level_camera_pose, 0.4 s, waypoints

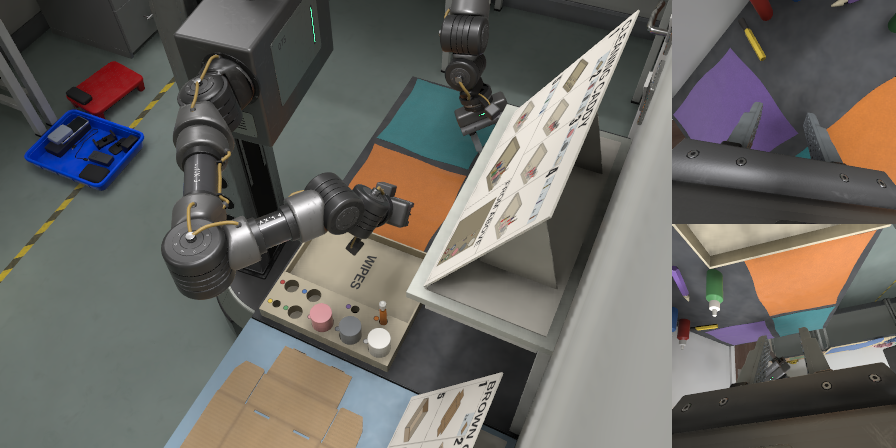R 35 1064 847, 30 71 64, -90 0 43, 38. L 273 1131 1040, 36 88 -31, -93 33 -13, 53. Base. Camera 1253, -6 80 60, 100 8 0
R509766462530571564410500543038 L568783510536588469407533487053 B500500500

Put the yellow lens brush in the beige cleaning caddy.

R511765468530571564409500542041 L577787504540584464414521454048
